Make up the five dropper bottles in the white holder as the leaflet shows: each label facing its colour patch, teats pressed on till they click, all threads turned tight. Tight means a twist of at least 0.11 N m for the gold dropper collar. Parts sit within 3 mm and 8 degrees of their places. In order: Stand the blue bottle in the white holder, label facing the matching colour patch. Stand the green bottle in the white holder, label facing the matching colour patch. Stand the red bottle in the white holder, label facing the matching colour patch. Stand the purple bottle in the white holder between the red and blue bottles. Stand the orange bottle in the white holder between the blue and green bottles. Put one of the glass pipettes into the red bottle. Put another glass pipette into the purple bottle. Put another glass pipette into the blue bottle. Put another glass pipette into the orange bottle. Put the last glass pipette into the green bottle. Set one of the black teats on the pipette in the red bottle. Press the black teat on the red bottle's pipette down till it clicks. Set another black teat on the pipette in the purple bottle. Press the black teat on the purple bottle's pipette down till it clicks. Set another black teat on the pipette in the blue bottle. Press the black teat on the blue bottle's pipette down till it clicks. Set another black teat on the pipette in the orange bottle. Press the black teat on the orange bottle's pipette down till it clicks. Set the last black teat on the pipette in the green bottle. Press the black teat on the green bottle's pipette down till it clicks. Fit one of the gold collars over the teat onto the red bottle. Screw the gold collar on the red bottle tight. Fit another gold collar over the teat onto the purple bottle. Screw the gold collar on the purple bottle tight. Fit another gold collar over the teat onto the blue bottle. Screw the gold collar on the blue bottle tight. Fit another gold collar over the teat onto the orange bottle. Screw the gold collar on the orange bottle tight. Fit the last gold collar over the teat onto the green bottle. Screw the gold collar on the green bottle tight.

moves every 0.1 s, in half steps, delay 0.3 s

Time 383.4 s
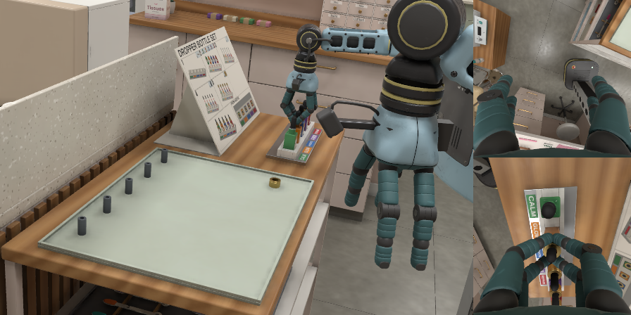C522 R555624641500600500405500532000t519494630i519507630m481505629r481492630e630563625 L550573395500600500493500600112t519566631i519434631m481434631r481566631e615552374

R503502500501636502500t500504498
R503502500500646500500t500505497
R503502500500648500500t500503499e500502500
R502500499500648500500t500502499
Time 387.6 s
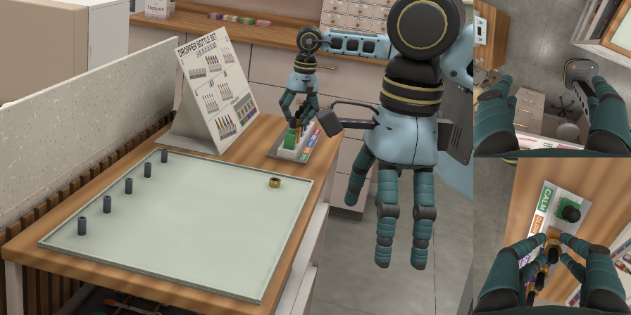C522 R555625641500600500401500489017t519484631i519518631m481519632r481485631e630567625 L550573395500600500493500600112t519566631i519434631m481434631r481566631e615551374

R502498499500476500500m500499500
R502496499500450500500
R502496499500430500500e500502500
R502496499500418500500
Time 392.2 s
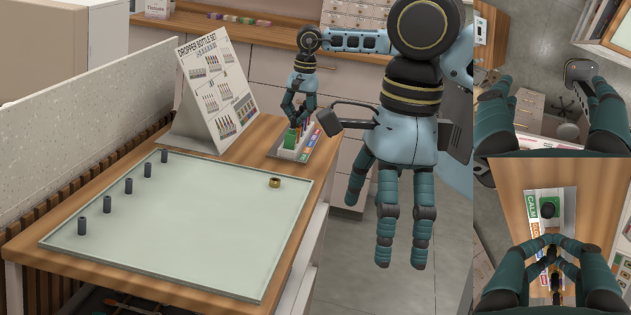C522 R555624641500600500406500534000t519495631i519507630m481506629r481494630e630563625 L550573395500600500493500600112t519566631i519434631m481434631r481566631e615551374

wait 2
R503498500500524500500e500504500
R503498500500548500500
R502500499500568500500
R502500499500580500500e497506500
R502500499500604500500
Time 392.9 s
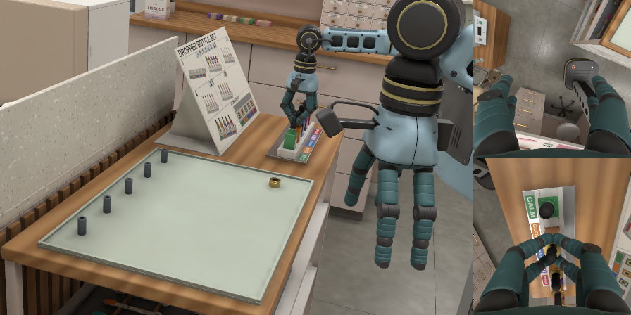C522 R555624641500600500410500543000t519494630i519507630m481507629r481493629e630563625 L550573395500600500493500600112t519566631i519434631m481434631r481566631e615552374

R503500500501630502500
R503500500501648502500e502508499
R503500500501656502500
R503500500500660500500
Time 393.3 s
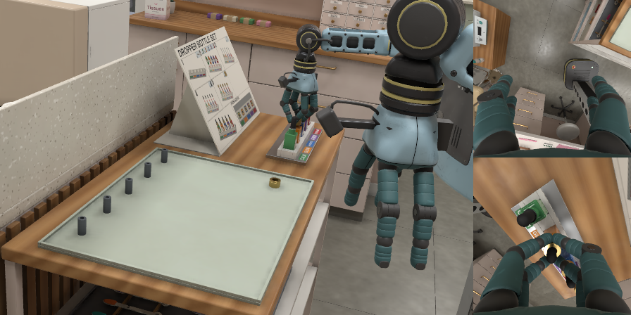C522 R555624641500600500445500584000t519494630i519507630m481507629r481494629e630563625 L550573395500600500493500600112t519566631i519434631m481434631r481566631e615551374

R503498500500660500500e500502500
R503498500500660500500
R502500499501660502500e502510499
R502500499501662502500
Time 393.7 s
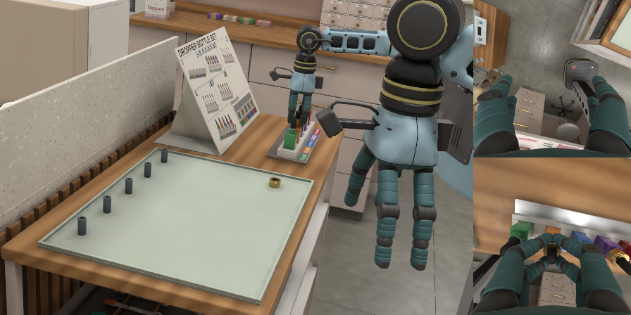C522 R555624641500600500529500596000t519494630i519507630m481507629r481494629e630564625 L550573395500600500493500600112t519566631i519434631m481434631r481566631e615551374

R502500499500662500500
R502498499500662500500e500502500
R503498500500660500500
R503498500500660500500e502510499
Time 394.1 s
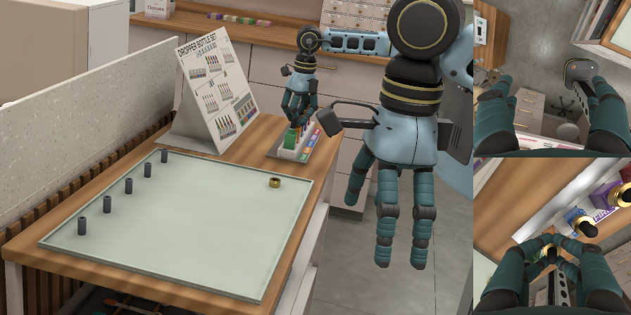C522 R555624641500600500588500547000t519494630i519507630m481507629r481494629e630565625 L550573395500600500493500600112t519566631i519434631m481434631r481566631e615551374

R503498500500660500500
R502500499500662500500e497508500
R502500499500662500500
R502498499500662500500e497508500
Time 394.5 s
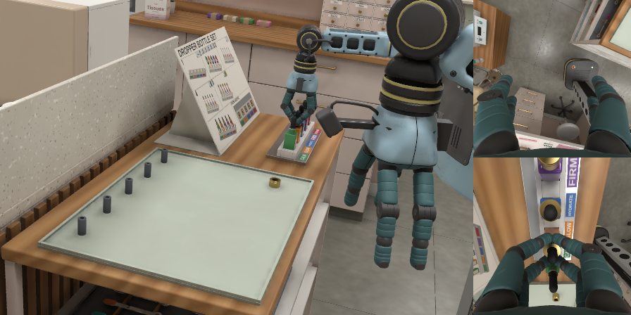C522 R555624641500600500587500451000t519494630i519507630m481507629r481494629e630565625 L550573395500600500493500600112t519566631i519434631m481434631r481566631e615551374

R502498499500660500500
R503498500500660500500
R503500500500660500500e500502500
R503498500500662500500
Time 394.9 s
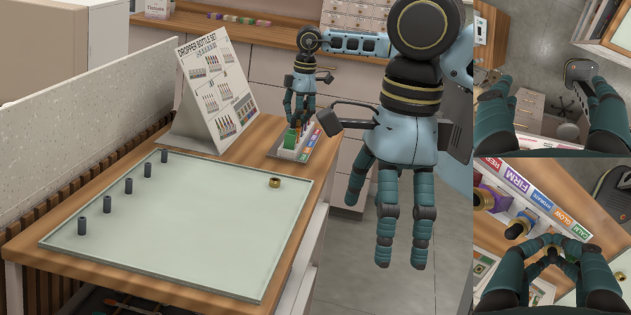C522 R555624641500600500516500401000t519494630i519507630m481507629r481494629e630566625 L550573395500600500493500600112t519566631i519434631m481434631r481566631e615551374

R502498499500662500500e502510499
R502498499500662500500
R502498499500652500500e502510499
R503498500500612500500
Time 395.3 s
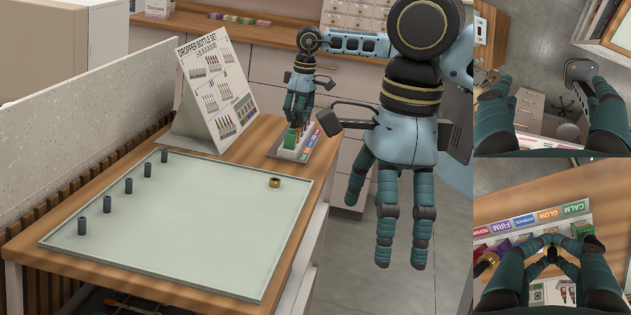C522 R555624641500600500433500426000t519494630i519507630m481507629r481494629e630566625 L550573395500600500493500600112t519566631i519434631m481434631r481566631e615551374

hold
hold
hold
hold
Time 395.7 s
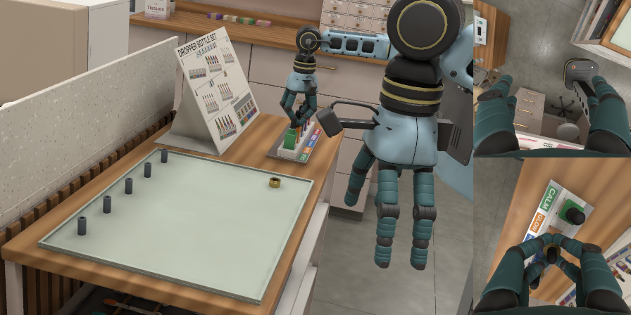C522 R555624641501600500401501485000t519494630i519507630m481507629r481494629e630568625 L550573395500600500493500600112t519566631i519434631m481434631r481566631e615552374

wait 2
Rt500491501i500508502m500508502r500491502
hold
Rt500490501i500511502m500510502r500489502
Rt500496500i500512501m500512502
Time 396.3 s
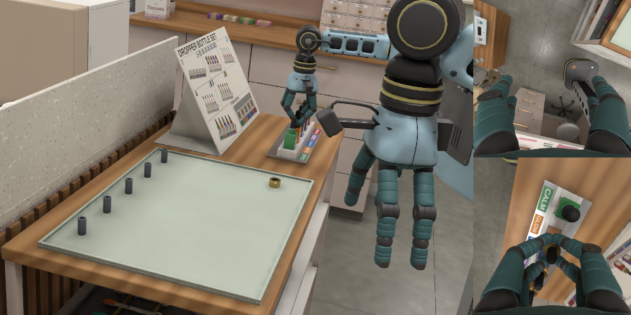C522 R555624641501600500401501488000t519494630i519507630m481507629r481494629e630568625 L550573395500600500493500600112t519566631i519434631m481434631r481566631e615552374

R502500499i500509500m500508501r500497500
Ri500501500m500501500r500501500
Rt500501500i500496500m500496500
Rm500495499
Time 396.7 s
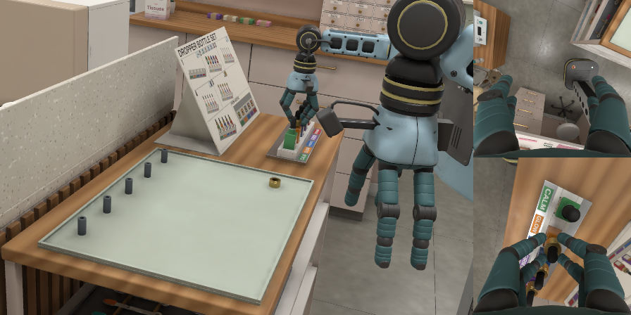C522 R555624641501600500401501488017t519484631i519517632m481516631r481484631e630568625 L550573395500600500493500600112t519566631i519434631m481434631r481566631e615552374

hold
hold
hold
R503498500500476500500i500499500
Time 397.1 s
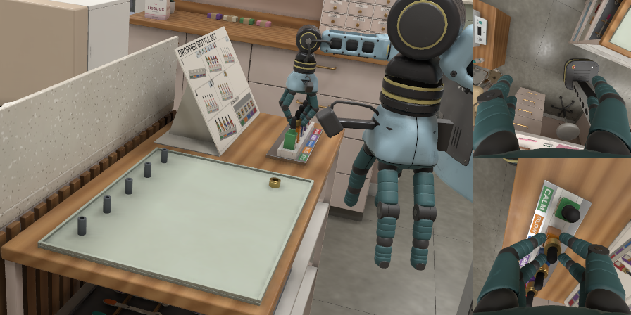C522 R555624641501600500401501488015t519485631i519517632m481516631r481485631e630568625 L550573395500600500493500600112t519566631i519434631m481434631r481566631e615552374

R503498500498450501500
R502498499498430501500
R502500499500420500500e504500499
R502500499501396502500
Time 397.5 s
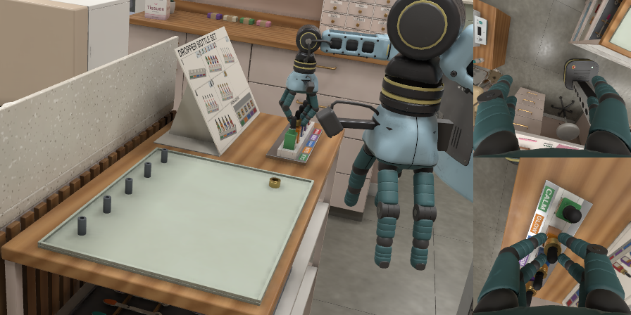C522 R555624641501600500402501482015t519485631i519516632m481516631r481485631e630568625 L550573395500600500493500600112t519566631i519434631m481434631r481566631e615552374

R502500499500372500500e500500500
R503498500500352500500
R503498500500344500500e500498500
R503498500500340500500
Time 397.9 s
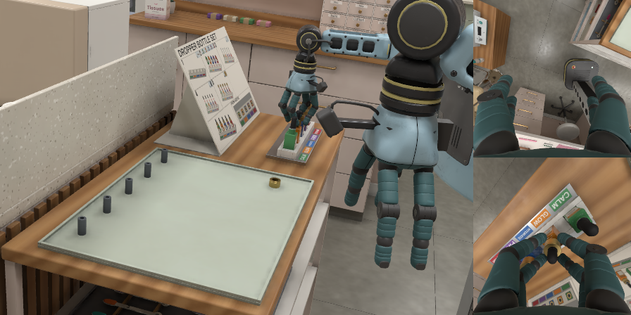C522 R555624641500600500428500431014t519485631i519515632m481516631r481485631e630567625 L550573395500600500493500600112t519566631i519434631m481434631r481566631e615551374

R502500499500340500500e500500500
R502500499500340500500
R502500499500340500500
R503498500500340500500e500498500
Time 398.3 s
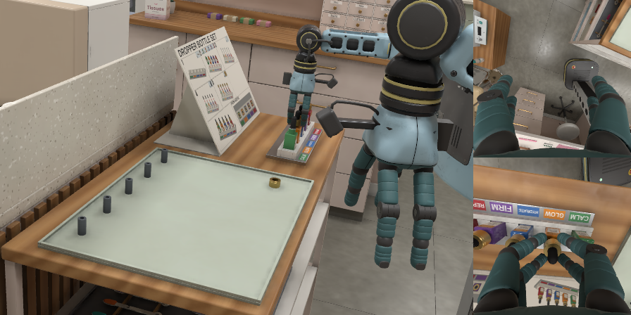C522 R555624641500600500507500400014t519485631i519515632m481516631r481485631e630566625 L550573395500600500493500600112t519566631i519434631m481434631r481566631e615551374

R503498500500338500500
R503498500500338500500
R503500500500338500500e504500499
R502500499498340501500
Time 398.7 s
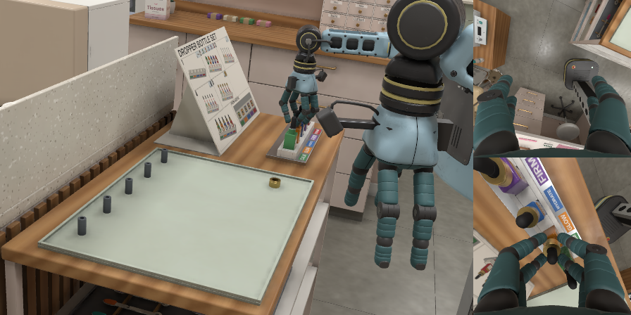C522 R555624641501600500582499443014t519485631i519515632m481516631r481485631e630565625 L550573395500600500493500600112t519566631i519434631m481434631r481566631e615551374

R502498499498340501500
R502498499498340501500e504500499
R502498499501340502500
R503500500501340502500
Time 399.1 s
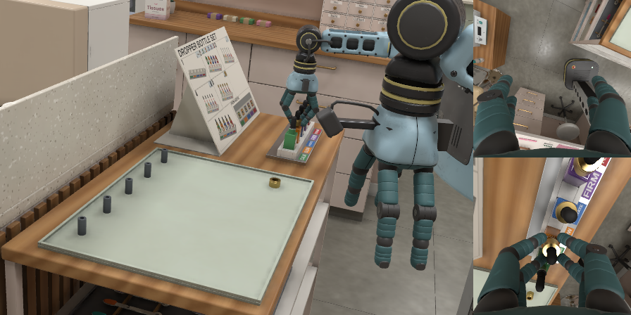C522 R555624641500600500596500529014t519485631i519515632m481516631r481485631e630565625 L550573395500600500493500600112t519566631i519434631m481434631r481566631e615551374

R503500500500338500500e500498500
R503500500500338500500
R502498499500338500500
R502498499500340500500e500498500
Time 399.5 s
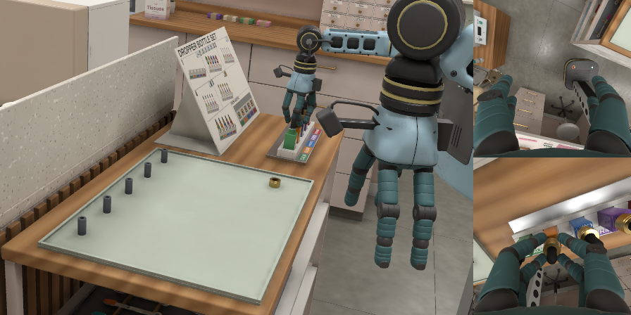C522 R555624641500600500547500588014t519485631i519515632m481516631r481485631e630564625 L550573395500600500493500600112t519566631i519434631m481434631r481566631e615551374

R503498500500340500500
R503498500500340500500e500500500
R503500500500348500500
R500500500500388500500
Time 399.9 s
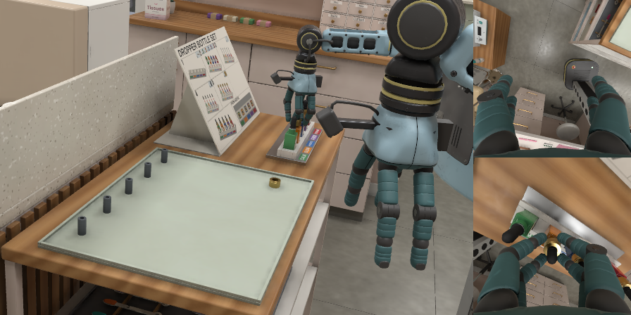C522 R555624641500600500461500592014t519485631i519515632m481516631r481485631e630563625 L550573395500600500493500600112t519566631i519434631m481434631r481566631e615551374

hold
hold
R503498500
R503498500500498500500
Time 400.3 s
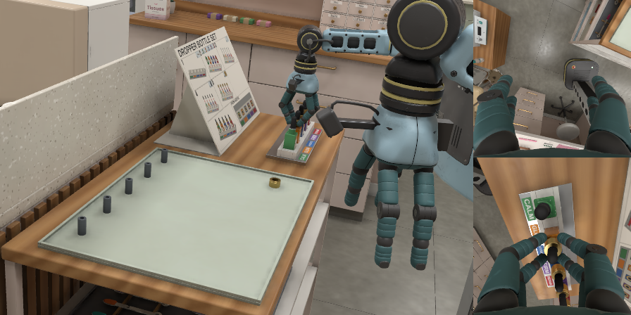C522 R555624641500600500407500537014t519485631i519515632m481516631r481485631e630563625 L550573395500600500493500600112t519566631i519434631m481434631r481566631e615551374

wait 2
Rt500511498i500488496m500487497r500512496
hold
Ri500489497m500489497r500511497
Rt500505499i500492498m500493498r500508498
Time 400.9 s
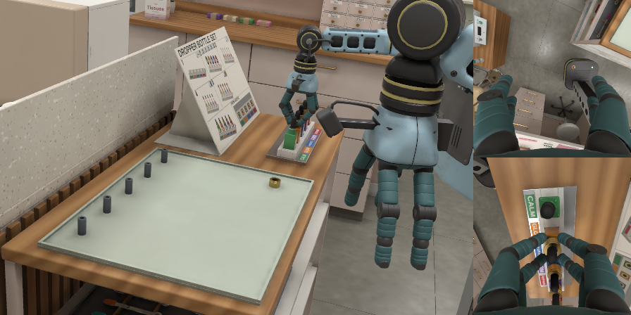C522 R555624641500600500406500533014t519485631i519515632m481515631r481485631e630563625 L550573395500600500493500600112t519566631i519434631m481434631r481566631e615551374

Rt499506498i500488496m500491496
Rt499508497i500485493m500488494r500505498
Ri500490495m500494497r500504498
Rt500504498i500495497m500496498
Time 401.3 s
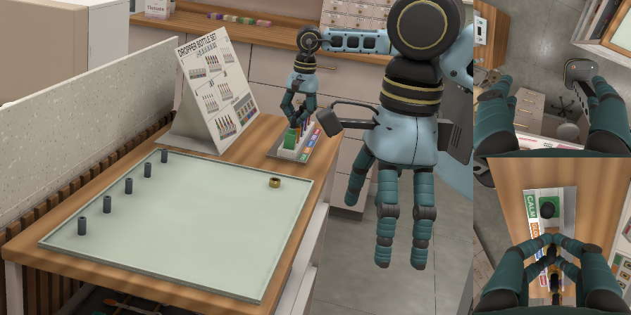C522 R555624641500600500406500533000t519494630i519507630m481506629r481493630e630563625 L550573395500600500493500600112t519566631i519434631m481434631r481566631e615551374

Rt500502499i500496498m500497499
Ri500496498m500497499
Ri500496498
Rm500496498
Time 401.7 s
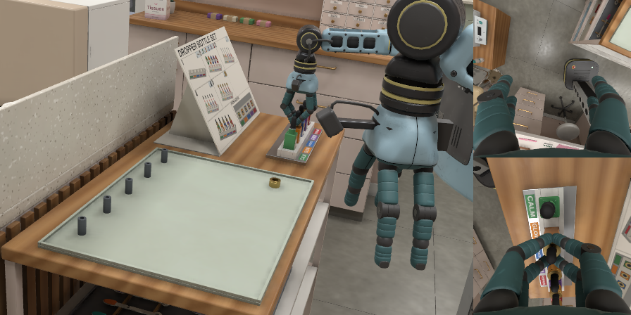C522 R555624641500600500406500533000t519494630i519507630m481506629r481493630e630563625 L550573395500600500493500600112t519566631i519434631m481434631r481566631e615551374

Rm500493496
Rm500490494
R502500499500526500500m500493496e500504500
R502500499500574500500m500496498
R503500500500618500500t500503498m500497499e502510499
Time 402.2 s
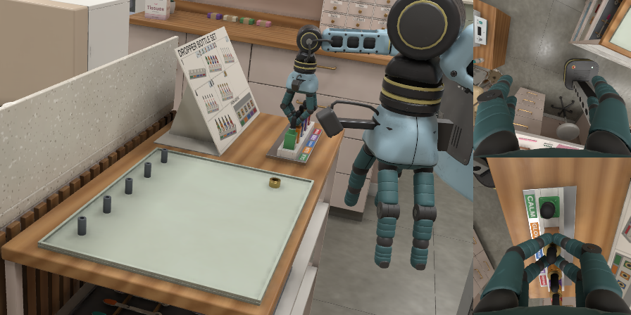C522 R555624641500600500406500533000t519494630i519507630m481506629r481493630e630563625 L550573395500600500493500600112t519566631i519434631m481434631r481566631e615551374

R503500500500644500500m500497499
R503500500500656500500t500502499m500497499
R504500499500660500500e500502500
R504500499500662500500m500494497
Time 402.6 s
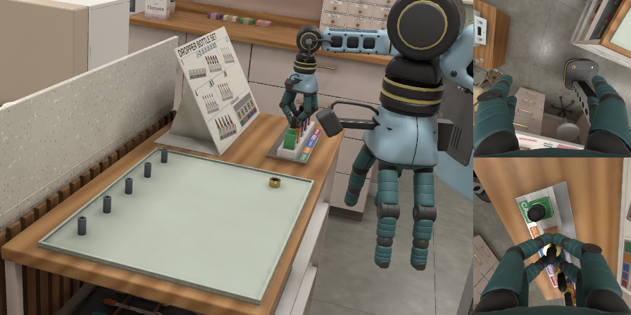C522 R555624641500600500421500561000t519494630i519507630m481506629r481493630e630563625 L550573395500600500493500600112t519566631i519434631m481434631r481566631e615552374

R503500500500662500500m500491496e502510499
R503500500500660500500m500489495
R502500499501660502500m500494497
R502498499501660502500m500497498e502508499
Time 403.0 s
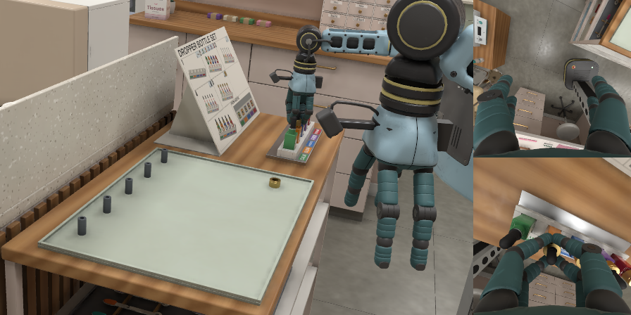C522 R555625641500600500507500600000t519494630i519507629m481506629r481493630e630564625 L550573395500600500493500600112t519566631i519434631m481434631r481566631e615552374

R502498499500662500500m500498499
R502498499500662500500
R502500499500662500500e500502500
R502500499500660500500
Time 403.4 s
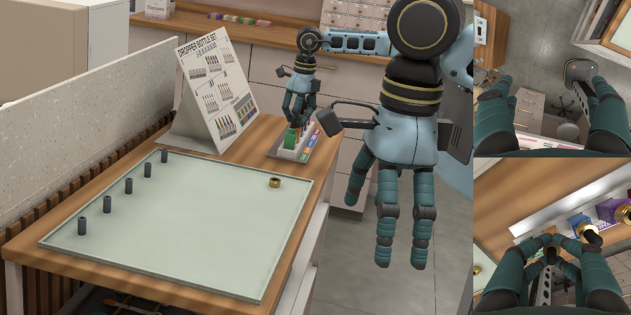C522 R555625641500600500575500566000t519494630i519507629m481505629r481492630e630564625 L550573395500600500493500600112t519566631i519434631m481434631r481566631e615551374

R503500500500660500500e502510499
R503498500500662500500m500496498
R503498500500662500500
R503498500500662500500m500495498e497508500
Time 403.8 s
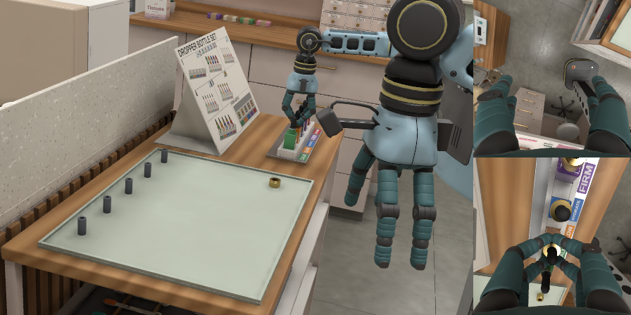C522 R555625641500600500596500471000t519493630i519507629m481506629r481493630e630565625 L550573395500600500493500600112t519566631i519434631m481434631r481566631e615551374

R502500499500660500500m500496498
R502500499500660500500
R502498499500662500500m500497499e497508500
R503498500500662500500m500494498
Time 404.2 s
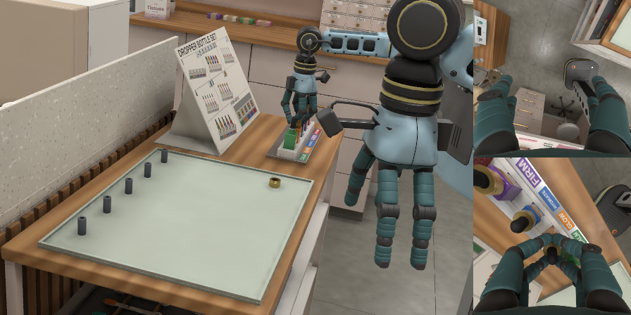C522 R555625641500600500537500407000t519493630i519507629m481506629r481493630e630566625 L550573395500600500493500600112t519566631i519434631m481434631r481566631e615551374

R503498500500662500500m500495498
R503500500500662500500m500496498e502508499
R502498499500660500500
R502498499498634501500
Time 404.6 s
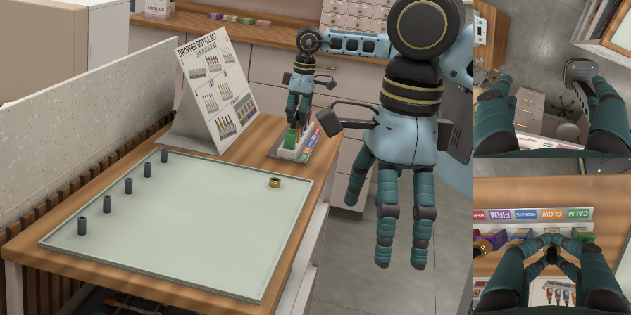C522 R555625641500600500451500413000t519493630i519507629m481506629r481493630e630567625 L550573395500600500493500600112t519566631i519434631m481434631r481566631e615551374

R502498499498586501500m500495498
Rm500496498
R503498500500516500500
Rm500497499
